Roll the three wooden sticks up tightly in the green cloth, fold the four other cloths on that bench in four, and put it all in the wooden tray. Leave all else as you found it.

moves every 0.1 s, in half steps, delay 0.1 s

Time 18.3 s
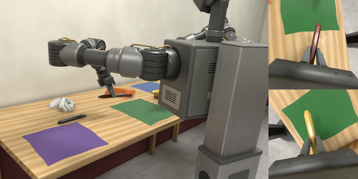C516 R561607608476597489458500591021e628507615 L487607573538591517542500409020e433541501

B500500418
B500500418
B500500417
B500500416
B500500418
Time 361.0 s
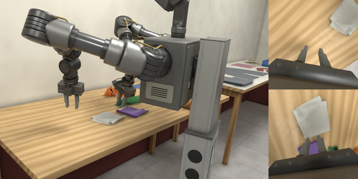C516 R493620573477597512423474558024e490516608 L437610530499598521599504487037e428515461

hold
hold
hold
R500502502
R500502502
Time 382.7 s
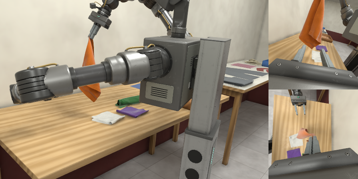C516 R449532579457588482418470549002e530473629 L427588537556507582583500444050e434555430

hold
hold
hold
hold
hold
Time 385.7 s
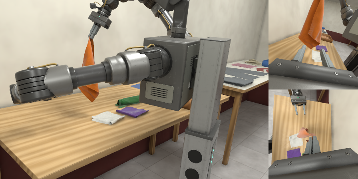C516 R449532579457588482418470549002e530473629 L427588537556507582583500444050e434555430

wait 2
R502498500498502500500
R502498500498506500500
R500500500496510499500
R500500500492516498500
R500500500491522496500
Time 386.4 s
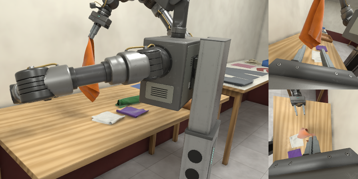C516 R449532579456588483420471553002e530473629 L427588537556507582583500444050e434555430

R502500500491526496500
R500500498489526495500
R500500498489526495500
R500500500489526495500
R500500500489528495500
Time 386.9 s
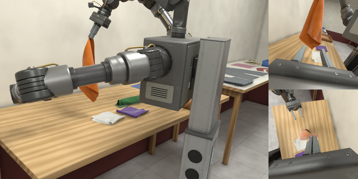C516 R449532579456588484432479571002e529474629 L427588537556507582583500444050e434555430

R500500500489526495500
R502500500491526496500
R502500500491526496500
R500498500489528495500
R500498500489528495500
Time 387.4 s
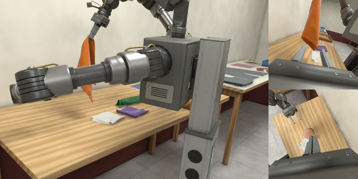C516 R449532579456589486450489586002e528474629 L427588537556507582583500444050e434555430

R500500500489526495500
R500500500491526496500
R500500500491526496500
R502500500491526496500
R502500500488526497500
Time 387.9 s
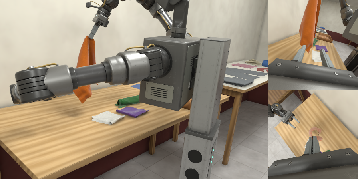C516 R449532579457590488474500596002e526475628 L427588537556507582583500444050e434555430

R500500500489528495500
R500500500489528495500e498496493
R500500500489526495500
R500500500491526496500
R500500500489526495500
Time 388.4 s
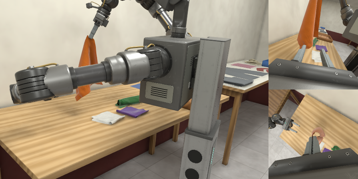C516 R449532579458590489495509599002e525475627 L427588537556507582583500444050e434555430

R500500500489526495500
R502500500489526495500
R502498500491526496500e504492493
R500498500491528496500e509486488
R500498498490526498500
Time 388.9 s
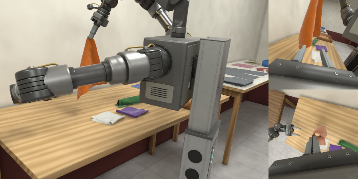C516 R449532579459591491518518597002e524475626 L427588537556507582583500444050e434555430

R500500498489526495500
R500500500489526495500
R500500502489526495500
R500500500489526495500
R502500500489528495500e504492493
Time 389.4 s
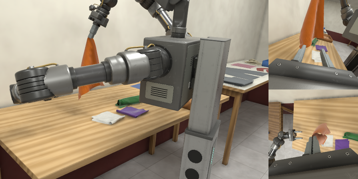C516 R449532579461591491541526588002e524474625 L427588537556507582583500444050e434555430

R502500500491528496500e509486488
R500498500491526496500
R500498500489526495500
R500500500489524495500
R500502502490522498500
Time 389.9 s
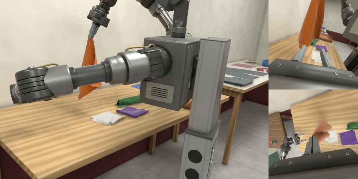C516 R449532579462592492561531573002e524473623 L427588537556507582583500444050e434555430

R500500500492518498500
R502498500494516499500
R502498500497510497500
R500500500499506498500
hold
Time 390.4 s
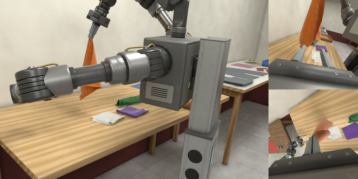C516 R449532579463593492572534561002e523474623 L427588537556507582583500444050e434555430

hold
hold
hold
hold
hold
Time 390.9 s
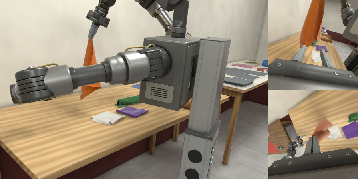C516 R449532579464593492573534560002e523474623 L427588537556507582583500444050e434555430

hold
hold
hold
hold
hold
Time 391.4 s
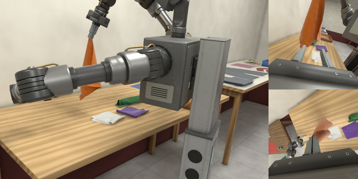C516 R449532579464593492573534560002e523474623 L427588537556507582583500444050e434555430

hold
hold
hold
hold
hold
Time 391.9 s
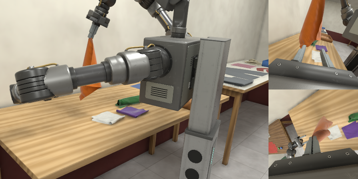C516 R449532579464593492573534560002e523474623 L427588537556507582583500444050e434555430

hold
hold
hold
hold
hold
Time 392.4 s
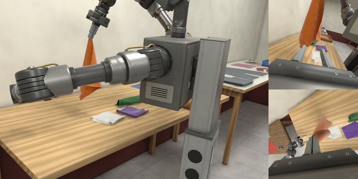C516 R449532579464593492573534560002e523474623 L427588537556507582583500444050e434555430

hold
hold
hold
hold
hold
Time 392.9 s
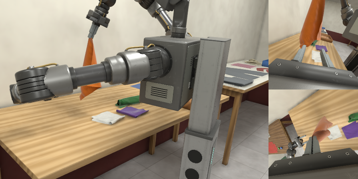C516 R449532579464593492573534560002e523474623 L427588537556507582583500444050e434555430

hold
L503500505500504500500
L508500510500506500500
L516500520500512500500
L522500528500518500497
L528500536500524500500
L531500541500526500500
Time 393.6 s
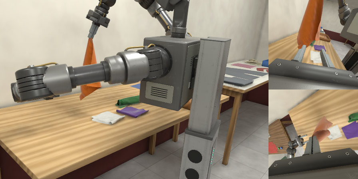C516 R449532579464593492573533560002e523474623 L430588541563507578578500437047e431555435

L535498543500526500500
L537498542500526502500
L539500536500522502500
L538500532500516500500
L533502525500512500500
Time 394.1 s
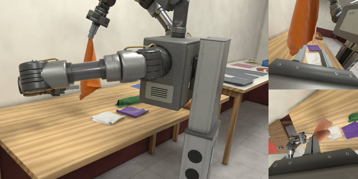C516 R449532579464593492573534560002e523474622 L438588551578507562562500422047e427554452

L528502519500508500500
L518500513500504500500
L513500507500502500500
L505500503
hold
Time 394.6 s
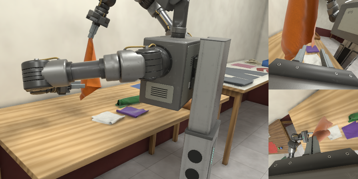C516 R449532579464593492573534560002e523474623 L445588555582507557557501418047e426555457

hold
hold
L504500501
L507500504500500500497e500494502
L512500509
L517502514
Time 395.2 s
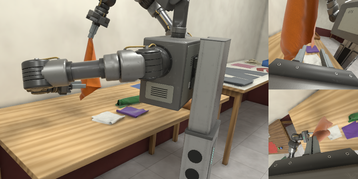C516 R449532579464593492573534560002e523474623 L445588556582507557557501418044e426554458

L520504517
L524504518
L524502518
L522502518
L519502515
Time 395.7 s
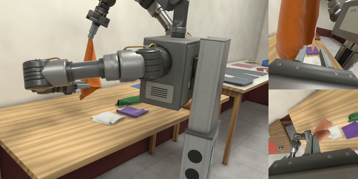C516 R449532579464593492573534560002e523474623 L451589560582507557557501418044e425555460

L514502512
L508500508
L505500505
hold
hold
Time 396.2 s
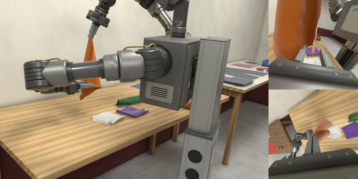C516 R449532579464593492573534560002e523474623 L453590563582507557557501418044e425556462

L502498500500500500488
hold
hold
hold
L500500500500500500489
hold
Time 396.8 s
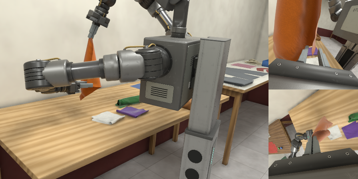C516 R449532579464593492573534560002e523474623 L454589563582507557557500418032e425556462

L500500500500500500490
hold
L500500498500500500495
L500500498500500500495
L500500500
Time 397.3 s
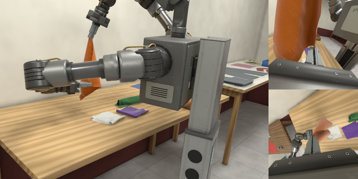C516 R449532579464593492573534560002e523474623 L454589563582507557557500418002e425556462

L500500500500500500495
hold
hold
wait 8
R502502500498504500500 L499498498498500501500
R504502501496506499500 L497494495495498505500
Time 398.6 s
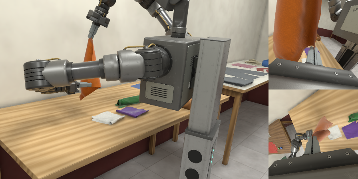C516 R449532579464593492573534560002e523474623 L454589563582507557557500418002e425556462

R507506504494510499500e508498508 L493490488492496508500
R509508506491514496500e512498509 L490486481488494514500
R511512507489518495500e513498514 L487482476486492517500
R513512507487520495500e508504518 L484478473485490519500
R512514509485520494500e504510524 L484478471483490520500
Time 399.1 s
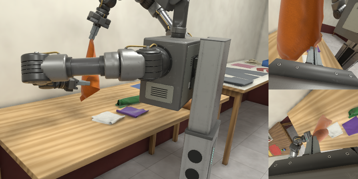C516 R450534580465593490579535550002e525474625 L452587559579519559560499420002e425548457

R512514509485520492500e502516525 L482478471483490520500
R512514509485520492500 L482478471483490520500e510430469
R513514507487520493500 L482478473483490520500
R513514507487522493500 L484478473483492520500
R512514509487522493500 L486476474481492520500
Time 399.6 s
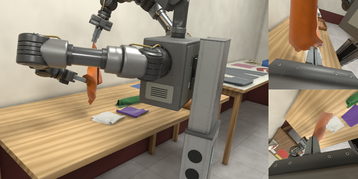C516 R453537582468594484588535531002e525478631 L447581552568540561568499426002e427531448

R512514509487520493500 L486476474481490520500
R512514509485520492500 L485476476481490520500
R513516507487522493500 L487476478481490518500
R513514507488522491500 L490474481479490518500
R515514508488520491500 L490474483479490518500
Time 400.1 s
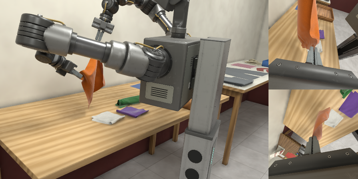C516 R456541584471593479594532510002e526482637 L443575546554560558574499432002e431517444

R515514508488520491500 L491472485479490518500
R514516510488522489500 L493472488480490516500
R514516510490522489500 L495470488478490515500
R512516509490520489500 L495470488478490515500
R512514509490520489500 L493470488478490515500e523438524
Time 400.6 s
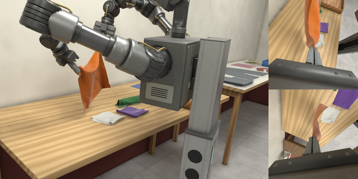C516 R460545586475593475597522487002e526488643 L441568542538579549580498440002e436501445

R515514508489520487500 L494470490478492515500
R515516508491522487500 L494470490478490515500
R514516510491522487500 L494470490478490515500
R514516510490520489500 L495470488478490515500
R513514507490518489500 L494472490480492514500
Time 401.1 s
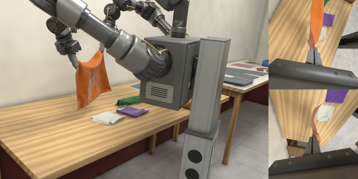C516 R463549588479594471595512470002e527491647 L440561539525590537585498447002e441490451

R513512507490518489500 L496476491482492514500
R511510505492516492500 L496480493485492511500
R507508504496512493500 L498484493487494509500
R506506501497508495500 L497488495490496506500
hold
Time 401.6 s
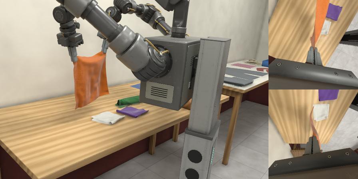C516 R466552590482593467590502456002e528495650 L438555537513596524588500453002e447480457

R502502500498502500500 L499498498498498501500
hold
L500498500
hold
hold
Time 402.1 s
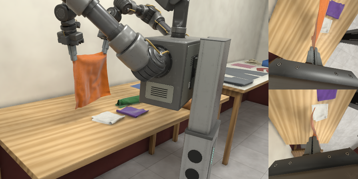C516 R466552590483593466589500454002e528496651 L438554536511597522589500454002e448479459

hold
hold
hold
hold
hold
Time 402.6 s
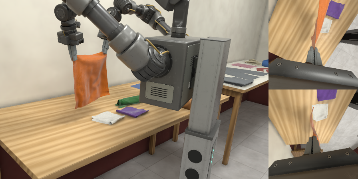C516 R466552590483593466589500454002e528496651 L438554536511597522589500454002e448479459

hold
hold
hold
R498502500500498500500 L502504499500498500500
R496508501502496499500 L507508496500496500500
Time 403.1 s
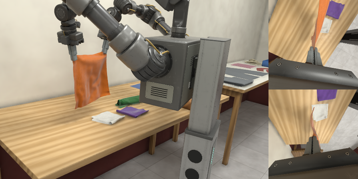C516 R466552590483593466589500454002e528496651 L438554536511597522589500454002e448479459

R494516501502490499500e492500492 L513514491500492500500
R490524500502486499500e489502493 L516520485500486500500
R486528499502480500500 L521526480500482500500
R484534500502478500500 L524528479500480500500
R483538502502480499500 L524532479500480498500e497510477
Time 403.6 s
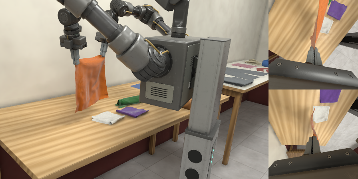C516 R464558590487593466594500465002e525496649 L442559533508597523593501464002e447481455

R481540502502482499500 L521534482500480498500
R481540502502484500500 L514538485500484500500
R481540504502488500500 L504542491500488500500
R476538506 L488542497500492500500
R471536507 L477538503
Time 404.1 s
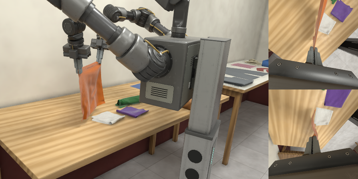C516 R459568591493594466598500479002e519501647 L445569530505597524597500477002e445484452

R467528510 L468532505
R465524510 L464526506
R460520511 L459520507
R460518511 L457518508
R460520511 L457520508
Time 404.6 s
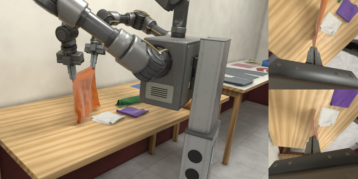C516 R450575593493594466598500479002e513505643 L437576531505597524598500478002e440490454

R461522509 L459522508e492510517
R463524509 L459524507
R463524509 L461524507
R463526509 L461526507
R465526510 L461526507e482526514
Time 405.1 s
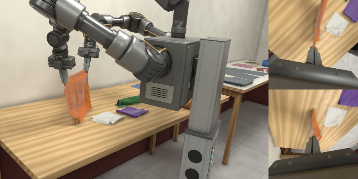C516 R440581595493594466598500479002e506509637 L427582534505597524598500478002e437494458

R465526510 L461528507e480534514
R465526510 L463526507e482532514
R465528510 L463528507
R465526510 L463526507
R465528510 L463528507
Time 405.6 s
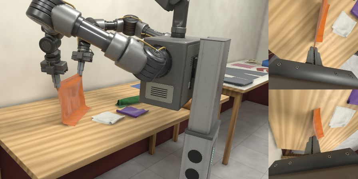C516 R431587597493594466598500479002e500513630 L418589536505597524598500478002e433501462

R465528510 L463528507
R465528508 L463528507
R465528508 L464528506
R465530508 L464528506
R465528510 L463528507e487534518
